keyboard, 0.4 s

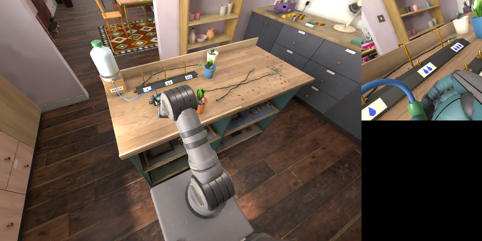R -151 596 658, -70 43 57, 63 0 77, 3, tips 16 28 91, 16 49 92, 5 38 53. Base. Head -25 52. Camera 631, 0 79 61, 100 0 0

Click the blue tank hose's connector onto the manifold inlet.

> z4 thumb -1 -18 9 index -3 17 11
